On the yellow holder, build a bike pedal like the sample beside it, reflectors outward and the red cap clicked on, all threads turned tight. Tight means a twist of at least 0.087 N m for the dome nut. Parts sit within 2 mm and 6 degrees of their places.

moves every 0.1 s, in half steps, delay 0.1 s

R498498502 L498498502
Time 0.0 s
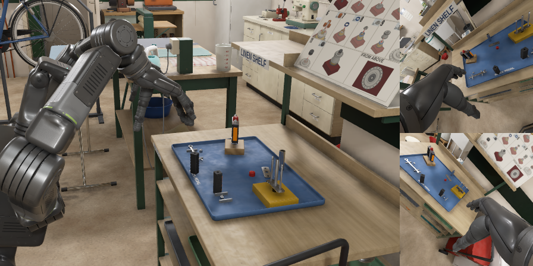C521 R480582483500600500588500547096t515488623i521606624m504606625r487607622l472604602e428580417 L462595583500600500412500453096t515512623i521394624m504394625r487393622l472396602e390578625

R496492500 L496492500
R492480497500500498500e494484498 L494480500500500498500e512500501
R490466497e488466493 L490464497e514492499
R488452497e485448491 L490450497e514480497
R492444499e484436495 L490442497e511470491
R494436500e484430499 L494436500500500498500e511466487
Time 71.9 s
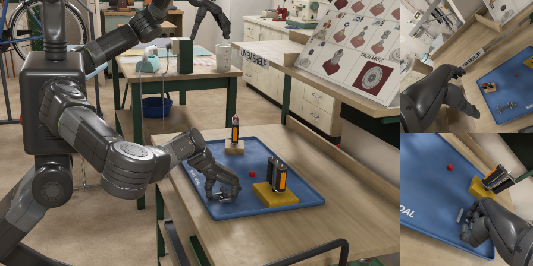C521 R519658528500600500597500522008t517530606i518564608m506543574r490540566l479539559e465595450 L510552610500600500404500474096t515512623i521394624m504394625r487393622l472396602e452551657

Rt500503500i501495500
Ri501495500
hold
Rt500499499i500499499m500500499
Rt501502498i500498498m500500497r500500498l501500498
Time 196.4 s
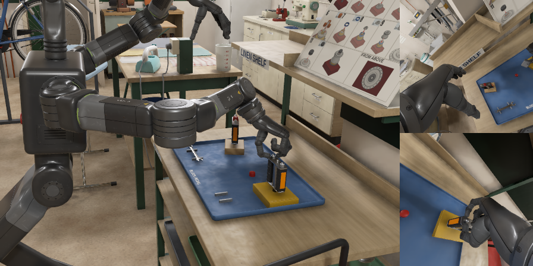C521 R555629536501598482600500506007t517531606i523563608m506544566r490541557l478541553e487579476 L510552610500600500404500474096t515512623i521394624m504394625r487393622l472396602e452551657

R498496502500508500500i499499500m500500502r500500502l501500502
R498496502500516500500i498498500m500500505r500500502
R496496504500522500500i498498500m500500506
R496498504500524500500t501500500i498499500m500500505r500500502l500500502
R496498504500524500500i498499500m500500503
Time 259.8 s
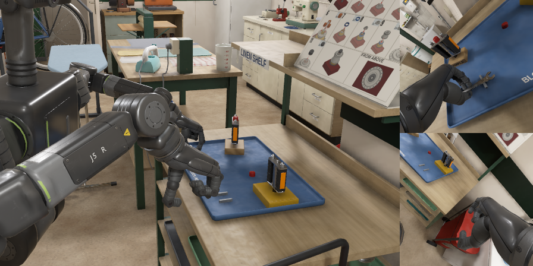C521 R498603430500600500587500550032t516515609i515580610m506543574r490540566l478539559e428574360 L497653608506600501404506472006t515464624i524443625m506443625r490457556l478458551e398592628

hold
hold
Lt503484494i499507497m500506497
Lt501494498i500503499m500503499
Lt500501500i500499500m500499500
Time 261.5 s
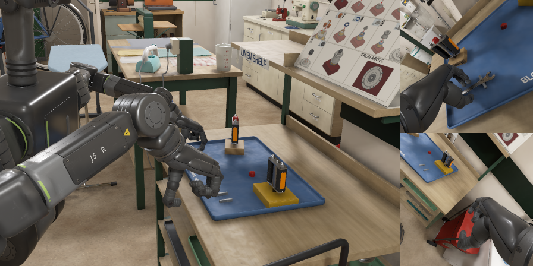C521 R498603430500600500587500550032t516515609i515580610m506543574r490540566l478539559e428574360 L497653608506600501404506473026t515474624i524433625m506432626r490459563l479460557e398592628

Lr500500502
L502496498r500500502
L500482498l500500501
L500464498
L500452500
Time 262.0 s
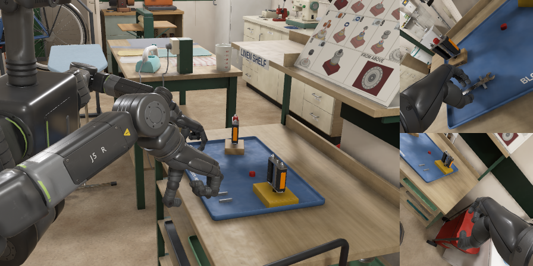C521 R498603430500600500587500550032t516515609i515580610m506543574r490540566l478539559e428574360 L497651608506600501404506473026t515474624i524433625m506432626r490459566l478460559e398592628

L500450500e494508498
L500466500
L500484498
hold
hold
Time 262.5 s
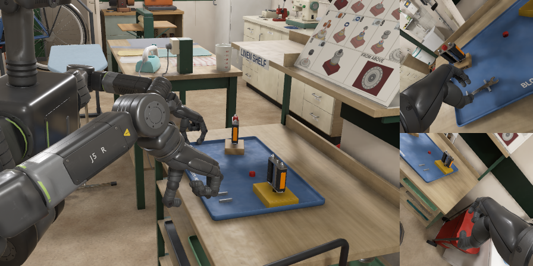C521 R498603429500600500587500550032t516515609i515580610m506543574r490540566l478539559e428574360 L497644608506600501404506473026t515474624i524433625m506432626r490459566l478460559e396593628

L502498498
L502494498
L504488498502502502500
L508480499504504502500
L512470495506508502500e518480505
L515462491508510503500e522474506
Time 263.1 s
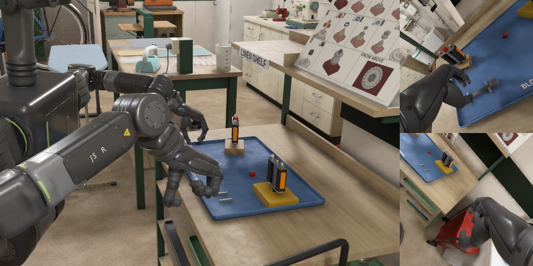C521 R498603430500600500587500550032t516515609i515580610m506543574r490540566l478539559e428574360 L498641608505600502403505475026t515474624i524433625m506432626r490459566l478460559e397592628

L517456485510514503500e528472506
L522450479510516503500e534474506
Re500500498 L524446472510520505500e540474505
L525442462510522505500
L524440452508526507500
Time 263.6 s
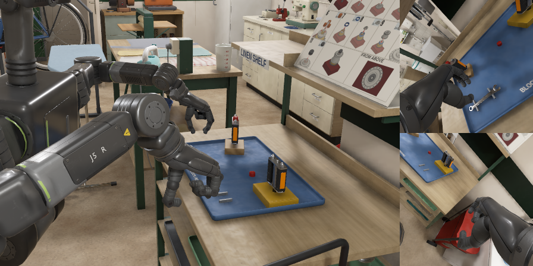C521 R498603430500600500587500550032t516515609i515580610m506543574r490540566l478539559e428574360 L502630603503600509401504488026t515474624i524433625m506432626r490459566l478460559e404586629

L522440441508528507500
L519440433506532506500
L515444427504534506500
L510446422502536506500
L506450420500536506500e555492492
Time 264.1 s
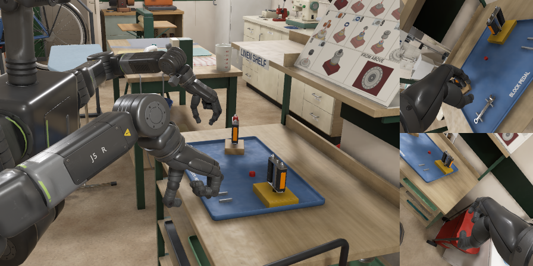C521 R498603429500600500587500550032t516515609i515580610m506543574r490540566l478539559e428574360 L507617589501599514401499513026t515474624i524433625m506432626r490459566l478460559e417582629

L500452420498538506500e551492492
L494456421493538508500
L487456425494538506500
L483462433492538505500
L480466440492536503500
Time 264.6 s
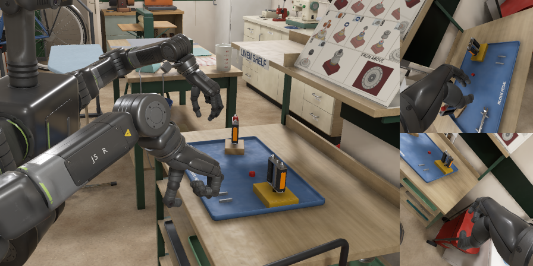C521 R499603429500600500587500550032t516515609i515580610m506543574r490540566l478539559e428575360 L506606570500599511410495543026t515474624i524433625m506432626r490459566l478460559e429579627

L480470448490532503500
L479474458490528501500
L480476467490526501500
L482480475492522501500
L485484481494518502500
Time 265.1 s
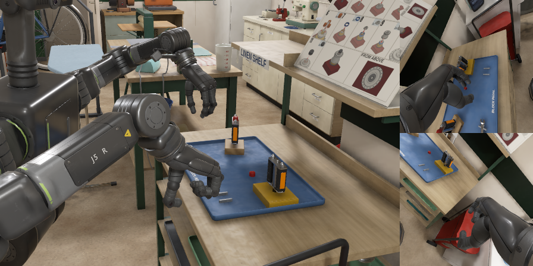C521 R498603429500600500587500550032t516515609i515580610m506543574r490540566l478539559e428575360 L501600559500600503424498565026t515474624i524433625m506432626r490459566l478460559e432577626

L487488485494514502500
L491492489
L494496496498504500500
hold
L500498500
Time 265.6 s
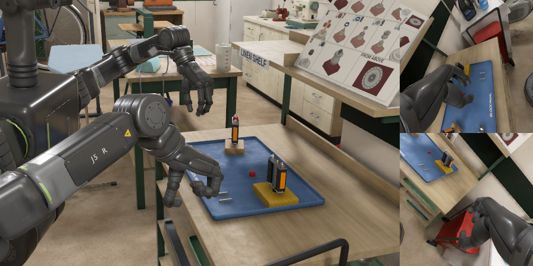C521 R498603429500600500587500550032t516515609i515580610m506543574r490540566l478539559e428575360 L499598556500600500429500571026t515474624i524433625m506432626r490459566l478460559e432577626

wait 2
Lt500501500i500498500m500501499
Lt500509502i499488503m500508494
Lt500523502i496475502m499519478
Lt500533500i494468499m500521463
Lt501530497i493473496m501513460
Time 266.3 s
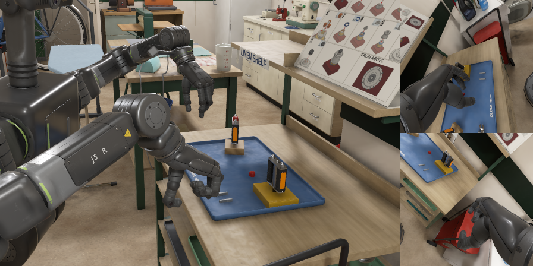C521 R498603429500600500587500550032t516515609i515580610m506543574r490540566l478539559e428575360 L499598556500600500429500571041t515488627i521415628m504447612r490459566l478460559e432577626

Li495485496m501505471
Lm500502488
Lm500501494
hold
L508508503500494500500t500495501i500506501
L524526506500484500500t500489501i500511501
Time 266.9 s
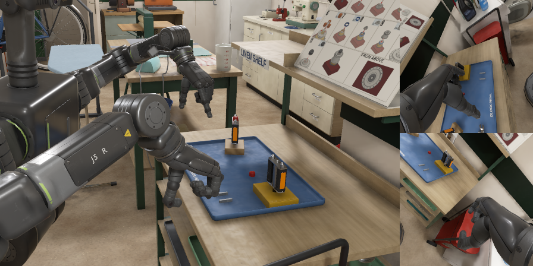C521 R498603429500600500587500550032t516515609i515580610m506543574r490540566l478539559e428575360 L499598556500600500429500571071t515512623i515395624m506456575r490459566l478460559e432577626

L545550511500470500500t500487501i500512501
L565572515500456500500t500489499i500509500
L579586518500448500500t500490493i500509491
L585592520500444500500t500488486i500511485
L587594522500442498500t500489484i500511483
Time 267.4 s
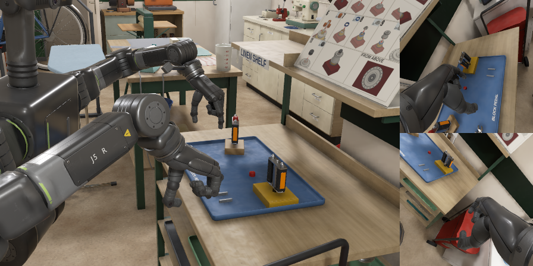C521 R498603429500600500587500550032t516515609i515580610m506543574r490540566l478539559e428575360 L510610559499600500414499550047t516496623i515411625m506456574r490459566l478460559e435579625

L585594520500442498500t500490488i501510489
L587596520500442498500t501488494i502511496e560510474
L587594520500442498500t500498499i500500501
L585592520502442498500t500498499i500501500
L581588520500444498500t500499499i500503499
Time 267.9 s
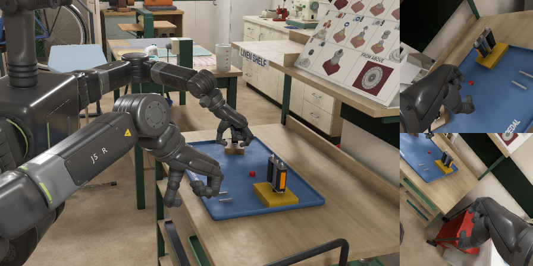C521 R499603429500600500587500550032t516515609i515580610m506543574r490540566l478539559e428575360 L531633564499600499400499506022t517479607i517428608m506456574r490459566l478460559e448581620

L567580517500454498500t501497499
L545566511500468498500t501497500
L524546506502482498500t500498500
L508522503t500494499i501505498m500500498r500500498l501500499
Lt500501500i500501500m500500501r500501500l501501500
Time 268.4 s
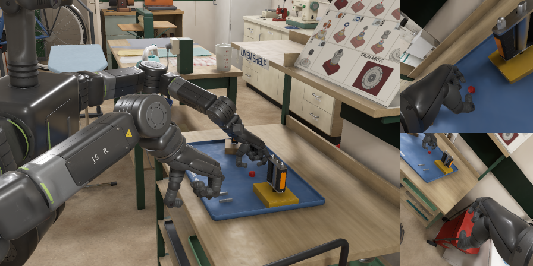C521 R499603429500600500587501550032t516515609i515580610m506543574r490540566l478539559e428575360 L545651567500600499404499473018t517477606i517431607m506456574r490459566l478460559e461587612

L498498500500500500500t500497499i500504499m500500499r500500499l501500499
Lt500501500i499497501m500500501r500500501l500500501
Lm500500501r500500501
hold
Lt500501501
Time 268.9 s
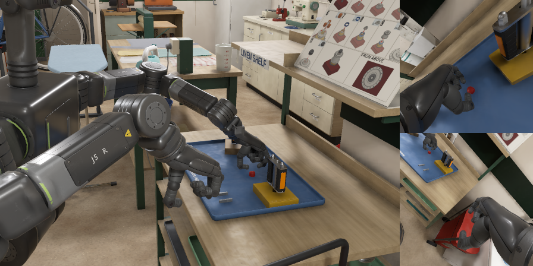C521 R499603429500600500587500550032t516515609i515580610m506543574r490540566l478539559e428575360 L545652568500600500404500473016t517475606i517431607m506456574r490460565l479461559e461588611

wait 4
L496496502
hold
hold
L498498500
hold
L498500500
L498510500
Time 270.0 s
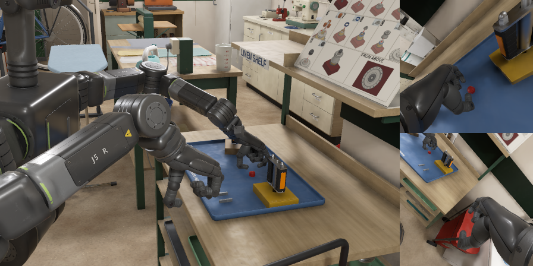C521 R499603429500600500587500550032t516515609i515580610m506543574r490540566l478539559e428575360 L545652568500600500404500473017t517475607i517430607m506456574r490460566l479461560e461588612

L498520500
L498524500e504504496
L498520500e502502498
L498516500e502502498
L498512500
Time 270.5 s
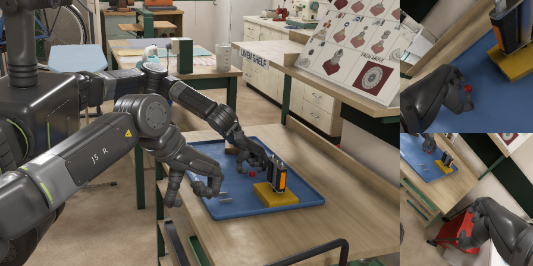C521 R499603429500600500587500550032t516515609i515580610m506543574r490540566l478539559e428575360 L545656568500600500404500473017t517475607i517430607m506456574r490460566l479461560e461589611

hold
hold
L498498500
hold
hold
Lt501495500i501505500
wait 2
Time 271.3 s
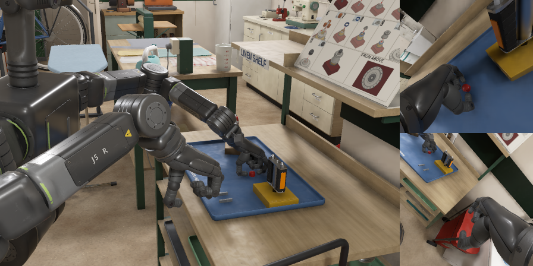C521 R499603429500600500587500550032t516515609i515580610m506543574r490540566l478539559e428575360 L545658568500600500404500473017t517475607i517430607m506456574r490460566l479461560e462589611

Li500505500
Lt500499500i500505500
Lt500499500i500505500
Lt500501500i500501500
Lt500498498i500502498m500500499r500500499l500500499
